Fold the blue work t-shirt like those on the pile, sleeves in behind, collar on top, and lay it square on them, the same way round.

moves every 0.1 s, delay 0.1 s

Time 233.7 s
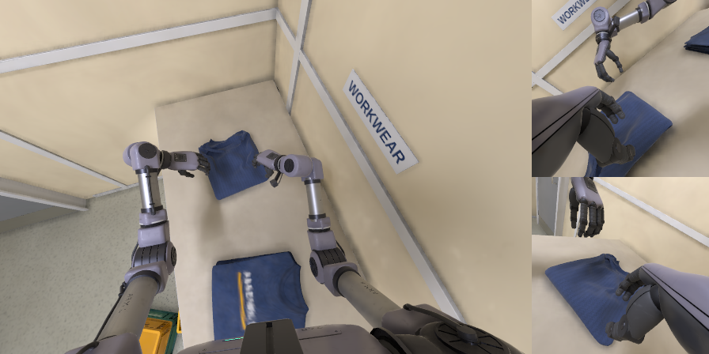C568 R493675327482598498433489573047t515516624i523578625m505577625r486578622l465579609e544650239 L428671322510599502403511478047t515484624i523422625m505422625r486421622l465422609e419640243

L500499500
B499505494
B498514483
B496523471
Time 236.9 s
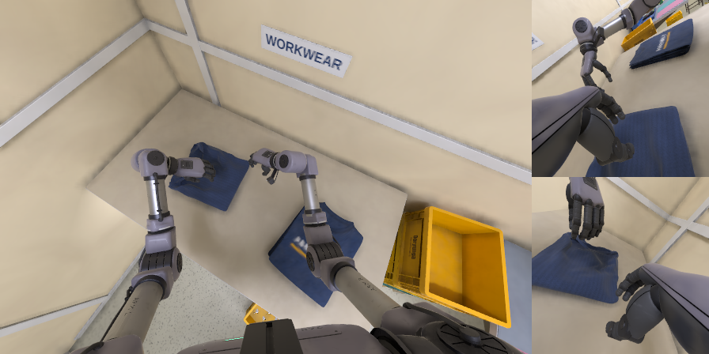C568 R489679330486599498427491567045t515517624i523577625m505577625r487577622l465578609e541648242 L433675316509600504401509488043t515482624i523424625m505423625r487423622l466422609e422643239

R491506507502495498500 L511509487502506501500
R492507507502495499500r500499500 L512509487502506501500r500501500
R492507507501495499500 L512508487502506501500t500496500i500502500
R492507506501495498500m500499500l500499500 L511509487501506501500t500499500i500501500m500501500l500501500
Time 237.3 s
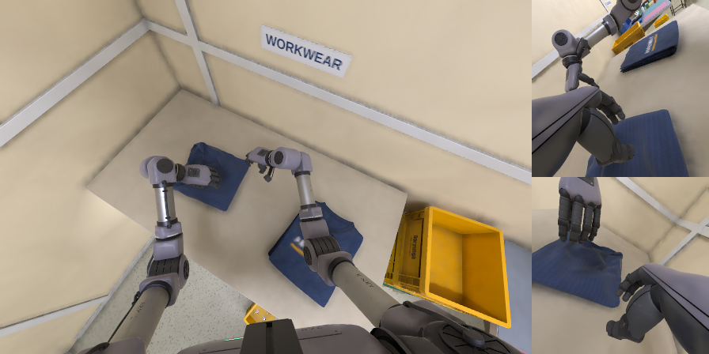C568 R486682333489599499421492561043t515518624i523576625m505576625r487577622l466577609e539646246 L438679310508599507400508497044t515483624i523424625m505424625r487423622l466423609e427646234

R491506507501495498500t500504500i500498500 L511509487501506501500t500495500i500503500
R491507507501495498500t500501500i500499500r500499500 L511509487502506501500t500501500i500500501r500501500
R492507507501495498500t500503500i500498500 L512509487502506501500i500499500
R492507507501495499500t500499500i500500501m500499500l500499500 L511509487501506501500t500502500i500499500l500501500
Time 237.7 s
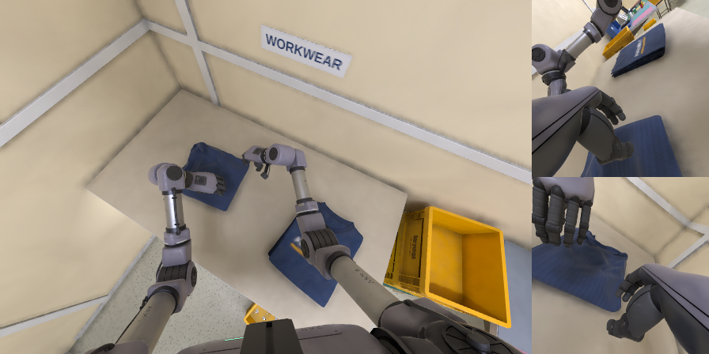C568 R482685336492600499416494555041t515520624i523575625m505576625r487576622l466576609e537643251 L443683305507599509400506507040t515480624i523425626m505425625r487424622l466424609e432649230

R492506507502495499500i500500501 L511509487501506501500
R492507507502495498500t500499500i500500499 L511509487502506501500i500501500m500501500r500501499
R491507506501495498500i500500499 L512508487502506501500t500496500i500503500
R491507507501495498500i500500499r500499500l500499500 L512509487502506501500t500499500i500501500r500501500l500501500
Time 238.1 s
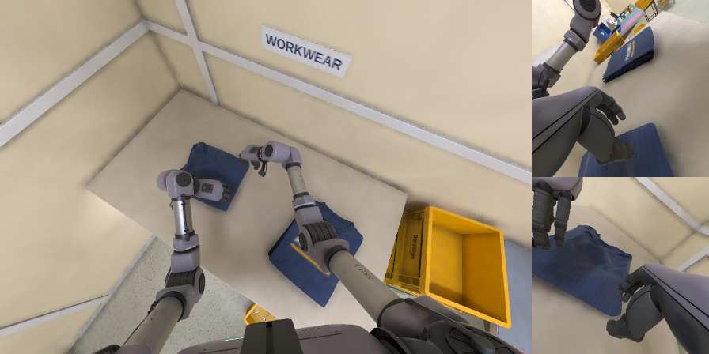C568 R478688339495600500412495548040t515519624i523574625m505575625r487575622l466576609e535640256 L448687299506599511401504516041t515481624i523425626m505425625r487425622l466424609e438651225

R492507507501495498500 L511509488502506501500t500497500i500502500
R492506506501495499500 L510509487501506501500t500501500i500499500
R495503504 L506504493
L502501498
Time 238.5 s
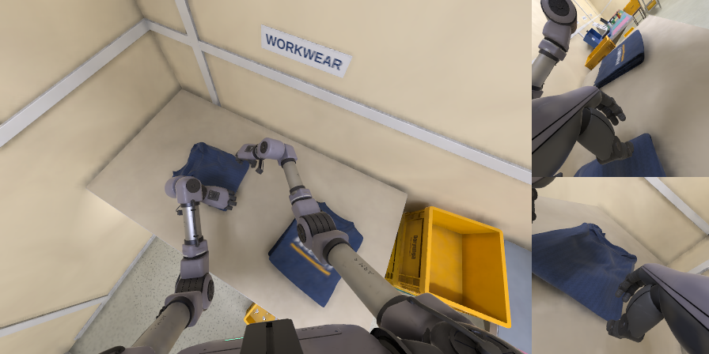C568 R475691342497600501409496541040t515519624i523574625m505575625r487575622l466575609e533636262 L453691294506599513403503524038t515479624i523427625m505425625r487426622l466425609e445652221

hold
hold
hold
R500500500
R498503501 L499503502
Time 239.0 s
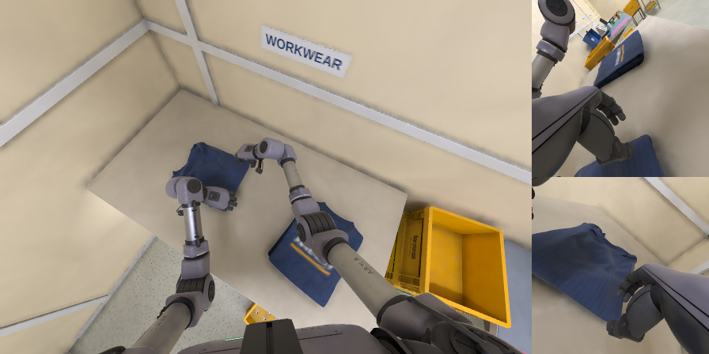C568 R475691342496600501409496541040t515519624i523574625m505575625r487574622l466575609e533636263 L453691293506599513403503524039t515480624i523426626m505425625r487426622l466425609e446652220

R496509503 L496509504499501500500
R494513505 L494513506498501501500
R494514505499500500500 L494513506498501501500
R496513504 L496513504498501500500
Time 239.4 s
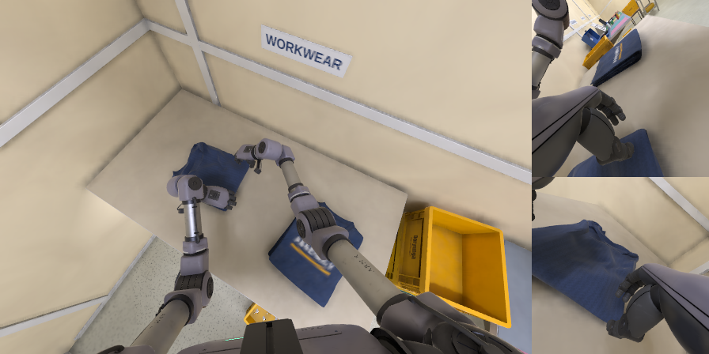C568 R473695344496600501409496541040t515519624i523574625m505575625r487574622l466575609e533633265 L451695295505599510403502525039t515480624i523426626m505425625r487426622l466425609e444652223

R497512503499500500500 L497512503497501500500
R498512502 L498512502
R498512502 L499512502499501501500
R499513501 L499513500499501501500
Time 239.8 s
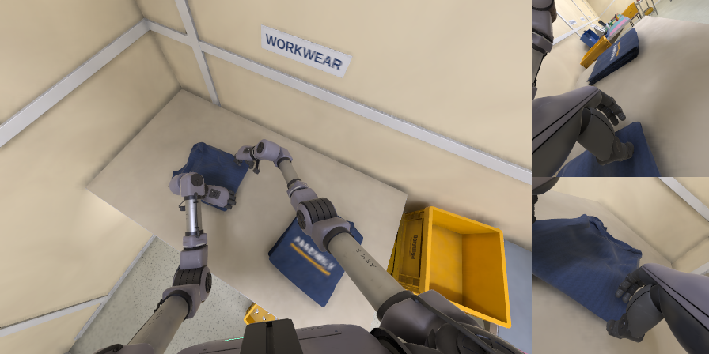C568 R472701345497600499409497541040t515519624i523574625m505575625r487574622l466575609e532627272 L450701297505600507404503527039t515480624i523426626m505426625r487426622l466425609e443651226

R499513500500500499500 L500513500499501501500
R499510500 L500511500499500501500
R499507500 L500508500498501501500
R501505500t500503500i500498500m500497500r500497500l500498500 L500506499t500498501i500503500m500503501r500502500l501502500
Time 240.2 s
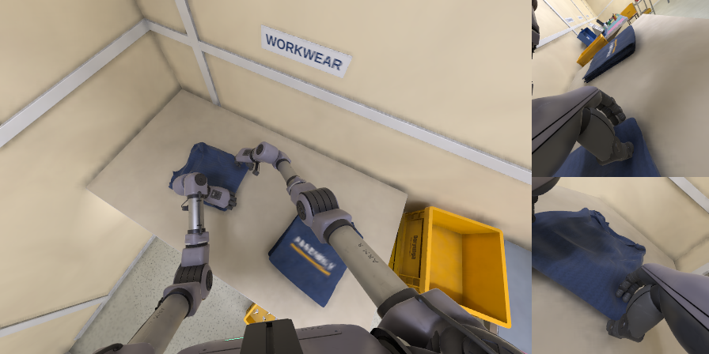C568 R471705345497600499409498541040t515519624i523574625m505575625r487574622l466575609e532622277 L449705297504600505404502527039t515479624i523426626m505426625r487426622l466425609e444651227

Rt500504499i500499500m500499500r500496500l501496500 Lt501491499i500506499m500502500r500505500l501505500
R501502498t501516497i500494499m500497499r500496500l501496500 L502505498t502475493i499515497m500507498r500505500l501505500
R502502498500500500500t500501500i500499500m500498500r500498500l500498500 Lt504460483i498522493m500511496r500505500l501505500
Rt500501501i500497501m500496501r500496500l501496500 L504504497t504461482i498520493m500512497r500504500l501504500
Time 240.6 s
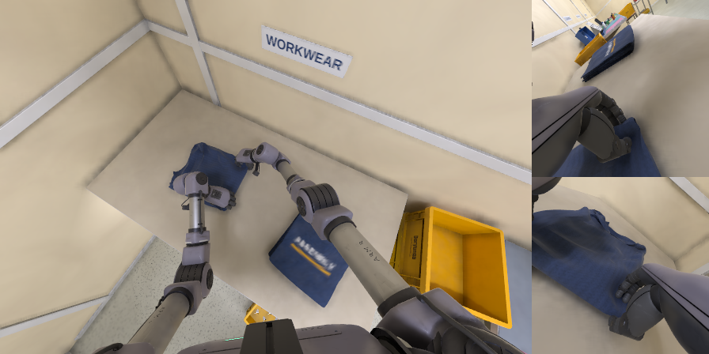C568 R471706345497600500409497541028t516528623i523571624m505572624r487570622l467571609e532620279 L449705297502600505404501528017t516466621i522436624m505431624r487430622l467430609e444650228

R503501498500500500500t499498502 L504502498t503476488i499516494m500510498r501506500l501505500
Rm500495500r500495500l501495500 L503501498500500500500t504477489i499518494m500509498r501506500l501505500
R503502497500500500500t500504500i500495500m500494500 Lm500509497r500506500l501505500
R504502497t500505500i499494500r500496500l501496500 L503502498t504475486i498521492m500511496r500505499l501505500
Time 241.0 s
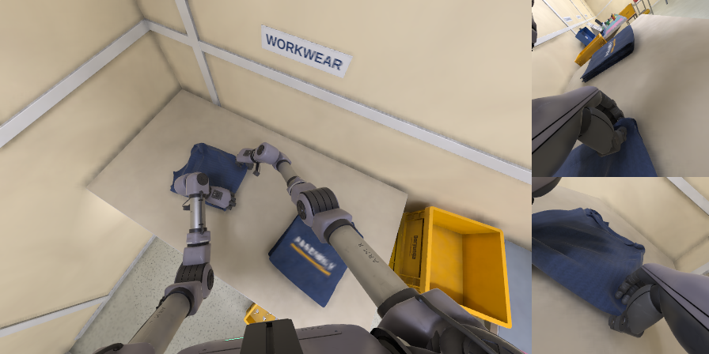C568 R472706345496600500409497541027t515527625i523570626m505568625r488565622l468566609e532623276 L450706297503600505404501528003t516455619i522438624m505436624r488437622l469437609e445650228

R503502497500500501500i499494500m500495500 Lt503477487i498521492m500511497r500505499l501504500
R503502498t500504500i499494500m500494500r500495500l501496500 L503502497t504474485i498522491m500511496
R503502498t500504500i499493500m500494500 L504502497t504473485i498523491m500512496r500504500l500502500
R503502497t500505500i499492500m500494500r500495500l501496500 Lt504472484r500504500l500502500
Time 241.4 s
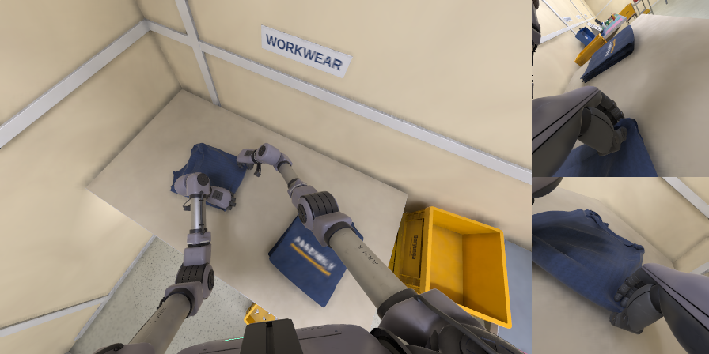C568 R472706345495600500409495541017t515532625i522565626m505563626r488561622l469562609e533625275 L450706296503600505404501528002t516455619i522439625m505438624r488439622l469440609e445651228

R503502497500500500500t501507498i499493498m500497499r500496500l501495500 L503502498500500500500i498523490m500512495r500504499
Rt503524490i499484494m500492496r501494500l501494500 Lt505471483i498524490m500513495r500505499l501502500
R503502498500500500500t505537480i498477490m500488494l501495500
Rt505536478i498478489m500487494r500496500 Lt505470482l500502500
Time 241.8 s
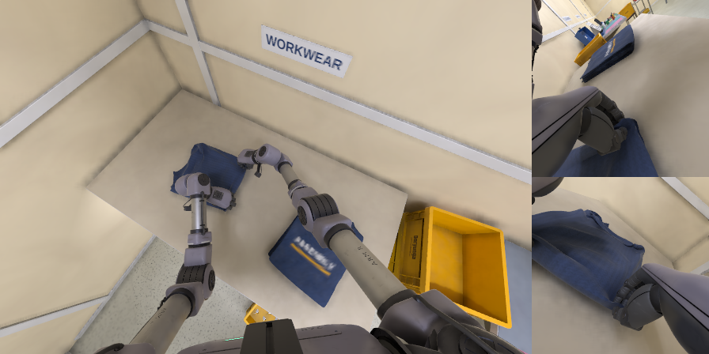C568 R472706345495600501409495541000t516542622i521557625m505557624r489555622l470556609e533626274 L451706296502600505404501528001t516456620i522439625m505439625r488441623l470442609e446651227

L502503497i498525489m500513494r500505499l500502500
R502502499m500489495 Lt505469481
Ri498476489m500488495l500499500 L502503498
Lm500513494l500501500
Rt507533479r500499500 Li498525488
Rt507534479l500499500
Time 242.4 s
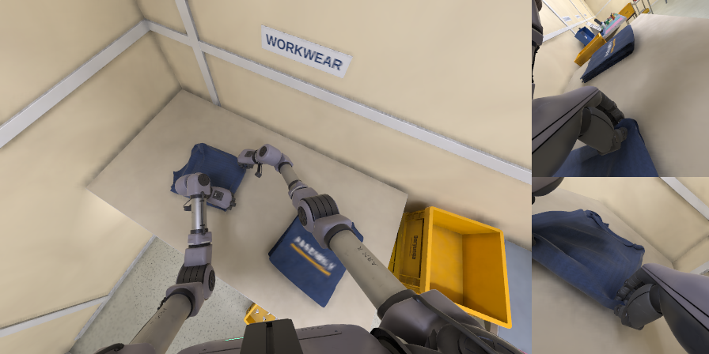C568 R473706345494600501409494541000t514545621i521558625m505556625r489552622l471553609e533627273 L451706296502600505404501528001t516456620i522440626m505439625r488442623l470445609e446651227

Ri498475488m500488494
R502501499r500499500 L502502498500499500500
R502500499m500487494l500499500 L502501498501499500500
R501497499 L502499497502500499500
R501494499499500500500r500499499 L501495498502500498500
R500491500 L500492498502500499500t505468481m500513494
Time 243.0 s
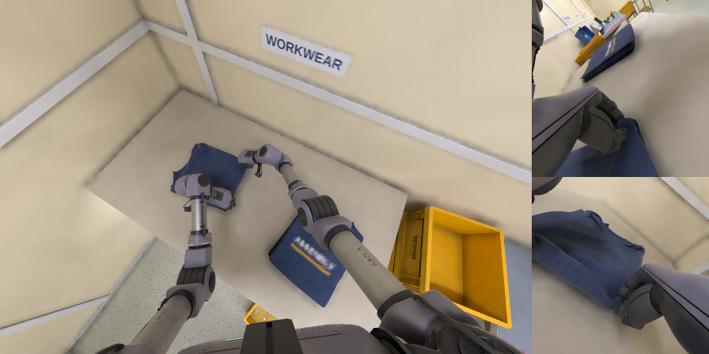C568 R473705344495600501409495541000t514545621i521558625m505556625r489552622l471552609e533627272 L451705296503600507404500528001t516456620i522440626m505439625r488442623l470445609e446651226

R500488501r500499500 L500489499502500499500i498526488
R500486501 L500487500502500499500l500501500
R500485500 L499485500502500499500m500514494r500505498
R500484501499500501500 L500484500502500499500i498527488
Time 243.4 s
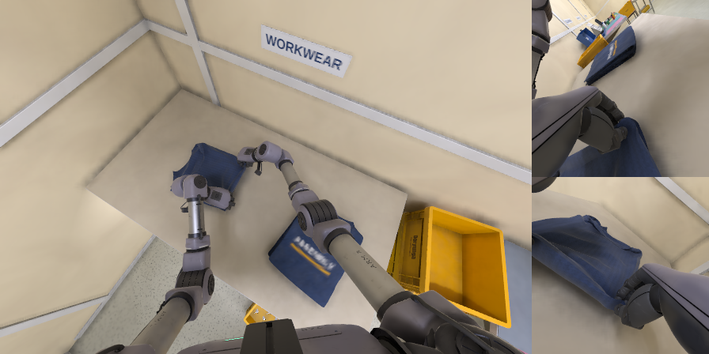C568 R473700345494600500409495541000t514545621i521558625m505556625r489551622l471552609e533631269 L451700296504599510404501528001t516455621i522439626m505439625r488443623l470445609e445652224

R500482501 L500483499502500499500l500501500
R501486501 L500487500t505468480
R500494500 Li498528487m500514493l500501500
R500499500 L500498500500500499500t505467480
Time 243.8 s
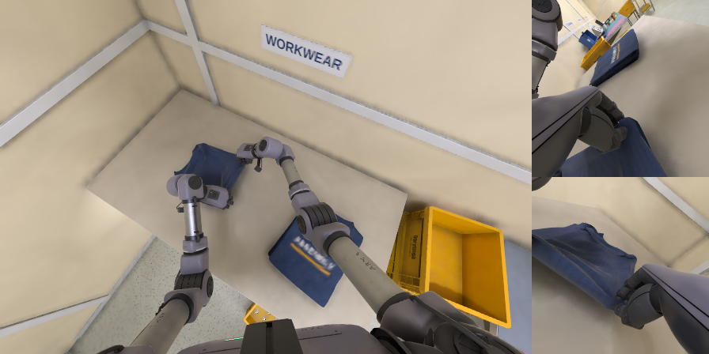C568 R473694345493600499409494541000t514545621i521558625m505556625r489551622l471552609e533632268 L451694296505599513404501528001t516455621i522439626m505440626r488443623l470446610e444652223

hold
Lr500505499l500501500
L500501500m500515493
hold
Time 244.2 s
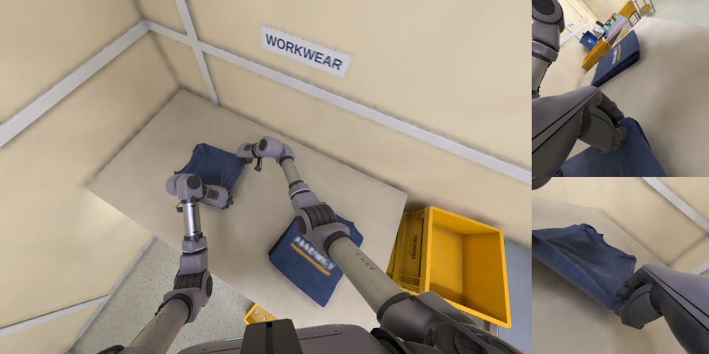C568 R473693345494600499409494541000t514545621i521558625m505556625r489551622l471552609e533632268 L451693296506599513404502528000t516455621i522439626m505440626r488443623l470446610e444652223

hold
Lt505467479
R500497500 L499497500501500499500
R499492500 L498491500502500498500
R498488500 L498487500502500497500
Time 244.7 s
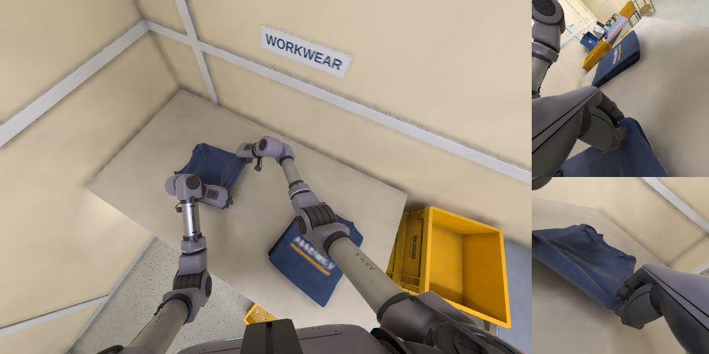C568 R473692345494600499409494541000t514545621i521558625m505556625r489551622l471552609e533632268 L450692296507599514404503528000t516455621i522439626m505440626r488444623l471446610e443652223

R498486501 L498487500503500496500
R499485501501499499500 L498486500503500496500
R498485501 L497486500503500496500
R498486501 L497486501503500496500
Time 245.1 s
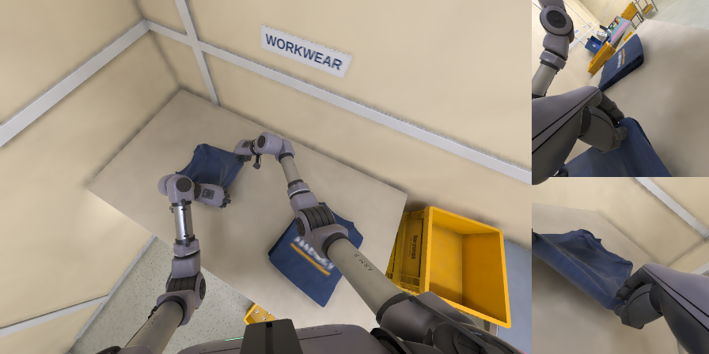C568 R472686345494600500409495540000t514545621i521558625m505556625r489551622l471552609e532632267 L450686296512598518404507528000t516455621i522439626m505440626r488444623l471446610e439652222

R498485501 L497485501503500496500
R498484501 L498485500502500496500
R498484501501499500500 L497485500502500496500
R498483501 L497484500502500496500
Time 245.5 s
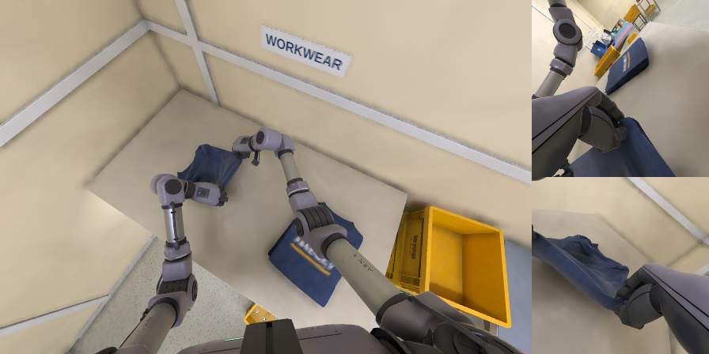C568 R471680345494600500409495540000t514545621i521558625m505556625r489551622l471552609e531632266 L449680297518596521405511529000t516455621i522439626m505440626r488444623l471446610e433652220

R497483501 L497483501501500496500
R498482502500500501500 L497483501500501497500
R498481502 L497481502500501497500
R498482502500500501500 L497481502500500497500
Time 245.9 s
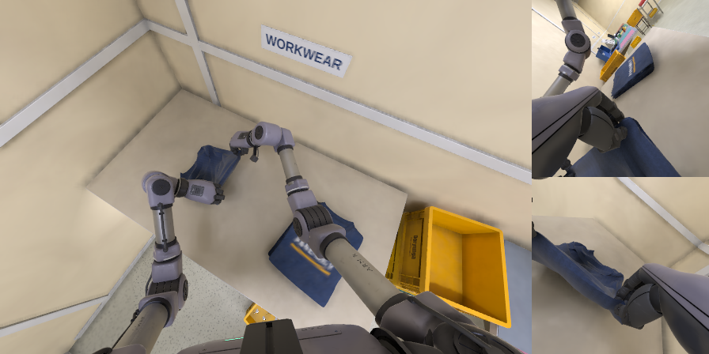C568 R470672346493600501408493539000t514545621i521558625m505556625r489550622l471552609e530631267 L447672297522595522406515530000t516455621i522439626m505440626r488444623l471446610e427650221

R497481502500500502500 L496481501500500497500
R497481501 L496481501499501497500
R498480501 L497480502499501497500
R498480502500500501500 L497480502500500497500
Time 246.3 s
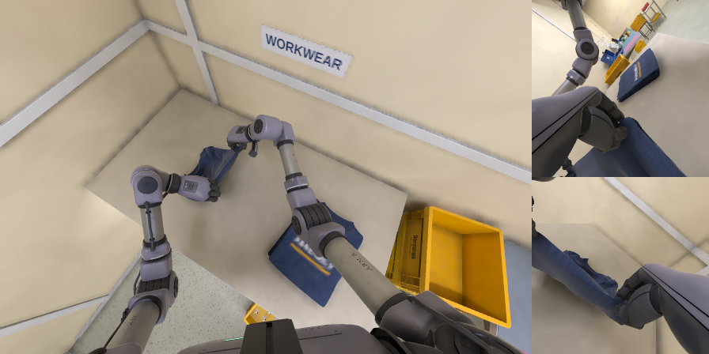C568 R468662346492600501409492540000t514545621i521558625m505556625r489550622l471552609e529630268 L446662298527594521407520530000t516455621i522439626m505440626r488444623l471446610e419648224

R497481502 L497481501500500497500
R497481501499500501500 L497482501500501497500
R497481502499500502500 L497481502500501497500
R498481502 L497482502499500497500
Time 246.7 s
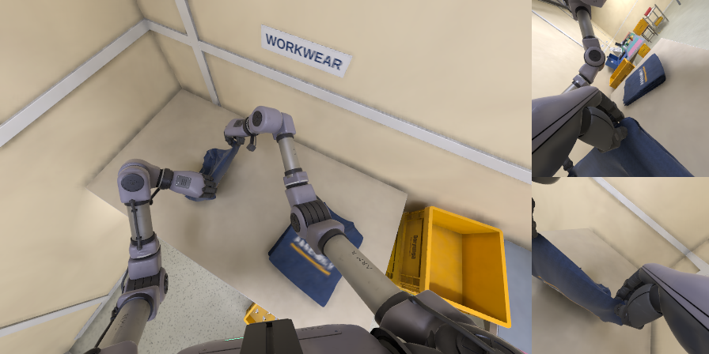C568 R467655347490599501409490540000t514545621i521558625m505556625r489550622l471552609e528628269 L445655298530593521408523531000t516455621i522439626m505440626r488444623l471446610e414645225

R498481501501500501500 L497481501
R497482501 L496482501500500499500
R497482501 L497482501500501498500
R498482502 L497482502
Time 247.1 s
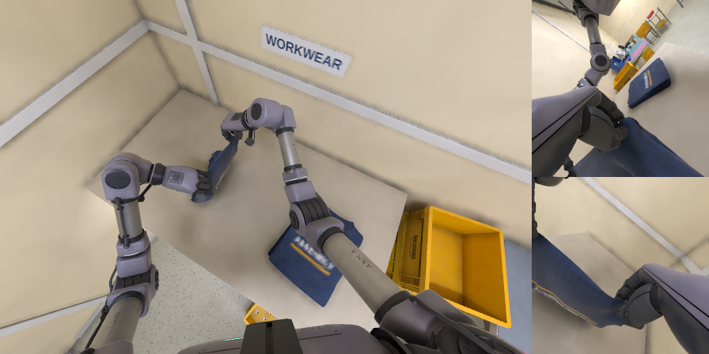C568 R466647348489599502409489539000t514545621i521558625m505556625r489550622l471552609e527626271 L444647299533592520408526531000t516455621i522439626m505440626r488444624l471446610e408642227

R498482502501500501500 L497482502
R498483501 L498482501499500499500
R497483501 L497483501
R498482502t507534479 L497483502500500498500
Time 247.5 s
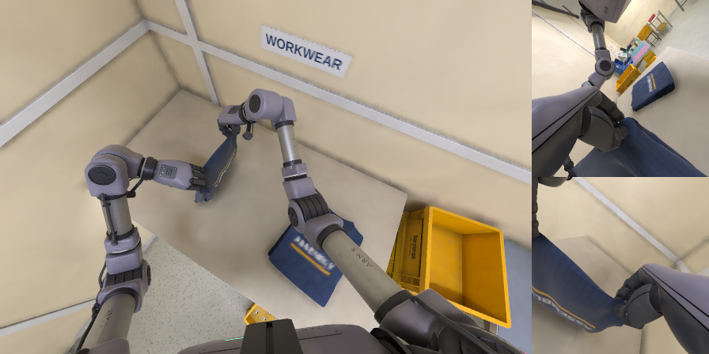C568 R465638348488599503409488539000t514545621i521558625m505556625r489550622l471552609e525623274 L442638299534592519409527531000t516455621i522439626m505440626r488444624l471446610e403638231

R498483501501500501500 L497483502
R498485501 L498485501500501499500
R498485501i498474488 L498485500499501499500
R498485501 L498485501
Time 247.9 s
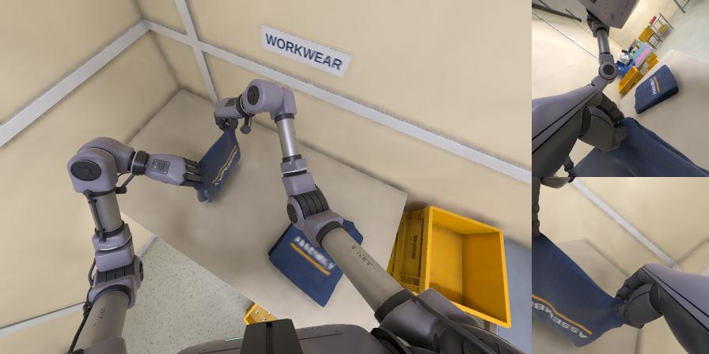C568 R464631349487599504409486539000t514546621i521558626m505557625r489550622l471552609e525620276 L442631300536592518410529532000t516455621i522439626m505440626r488444624l471446610e399634234

R498486500 L498486501500500499500
R499487501501500501500t507534478m500486494 L498487500500500499500
R499487501 L498488500499500499500
R499488501r500499500 L499488501
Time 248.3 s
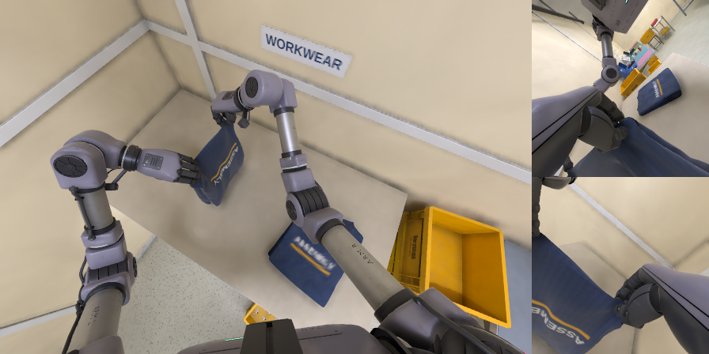C568 R463625349486599505409485539000t514546621i521558626m505557625r489550622l471552609e524618277 L441625300537591517410530531000t516454621i522439626m505440626r488444624l471446610e397632236

R498488501l500499500 L499488501499501499500
R498489501 L498488501
R499490500 L498489501499500499500
R500490500500500501500 L499490500
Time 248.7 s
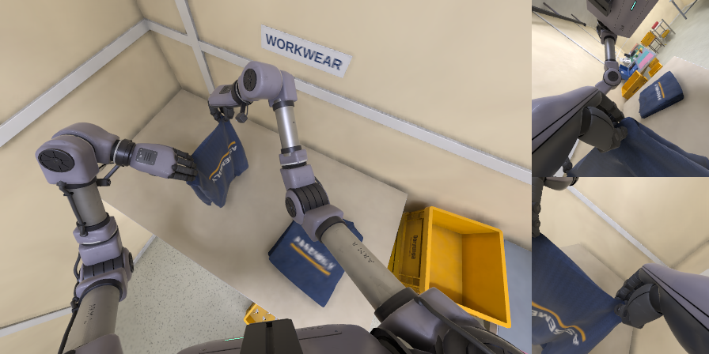C568 R462620349486599505409485539000t514546621i521558626m505557626r489550622l471551609e523615279 L440620300538591516411532532000t516454621i522439626m505440626r488444624l471446610e395629239

R499489501 L499490500
R499492501 L499492501500500499500
hold
hold
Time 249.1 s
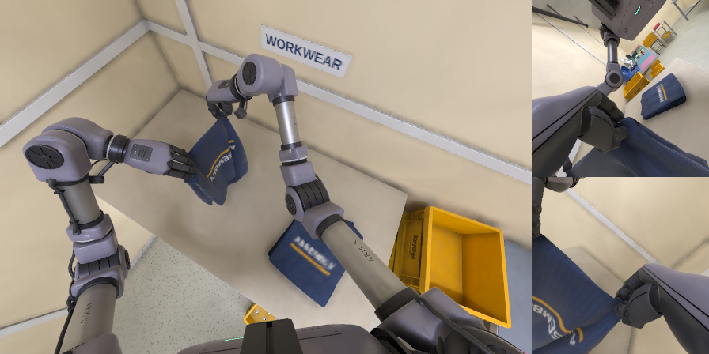C568 R462617349485599505409484539000t514546621i521558626m505557626r489550622l471551609e523614280 L440617301539591515411533531000t516454621i522439626m505440626r488444624l471446610e394627240

hold
Rm500486493
hold
L500500499
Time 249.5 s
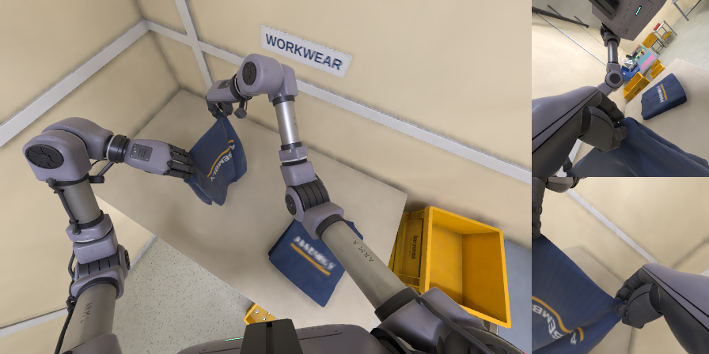C568 R462617349485599505409484539000t514546621i521558626m505557625r489550622l471551609e523614280 L440617301539591515411533531000t516454621i522439626m505440626r488444624l471446610e394627240

hold
hold
hold
hold
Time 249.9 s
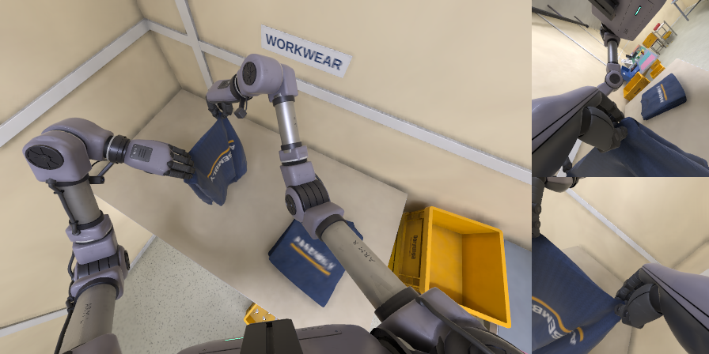C568 R462617349485599505409484539000t514546621i521558626m505557625r489550622l471551609e523614280 L440617300539591515411533532000t516454621i522439626m505440626r488444624l471446610e394627239

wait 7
R503499502501499499500 L506499501497500498500
R505498504501497498500 L512498502495499496500
R507497506501496497500 L514497503494499496500
R506497505501496497500 L513497503494499496500
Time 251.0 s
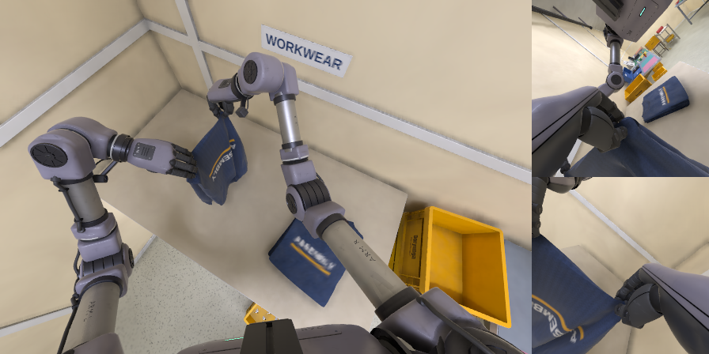C568 R464617350487599505408486536000t514546621i521558626m505557625r489550622l471551609e524612281 L443617301542590511412538529000t516454621i522439626m505440626r488444624l471446610e398629242

R506497505500496498500 L513498503494499496500
R506497505500496498500 L513498502494498496500
R506498505501496497500 L513498502494498495500
R505498504501496497500 L513498503494499495500
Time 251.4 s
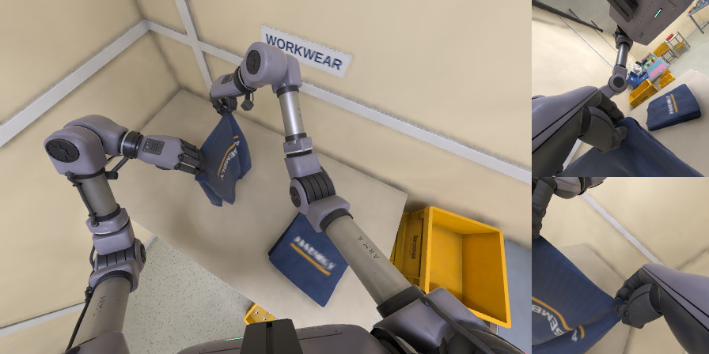C568 R467616353491599505405489530000t514546621i521557626m505557625r489550622l471551609e526608284 L449616302547588503414545523000t516454621i522439626m505440626r488444624l471446610e403631244

R505497504501496498500 L514498503494499496500
R506497505501496498500 L514498503494499496500
R506498505501496497500 L513498503494499496500
R506498504501496497500 L513498503494498496500
